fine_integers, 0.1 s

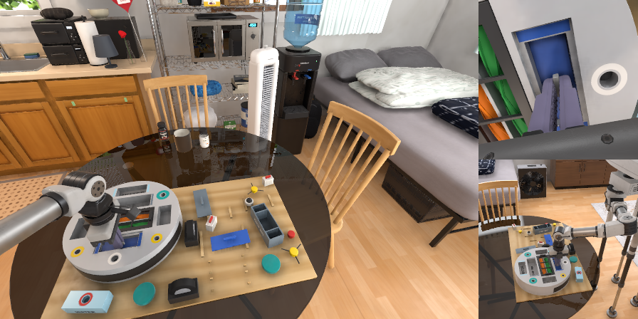R 710 154 80, 1 0 -100, -98 18 -1, 5. Base. Camera 248 -33 656, 73 -30 -61, -37 -93 0
70963,15421,7999,-20096,24130,-103,521,0,0,0

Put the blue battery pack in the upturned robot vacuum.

70935,15325,7999,-20121,24162,16,2021,1,4,1
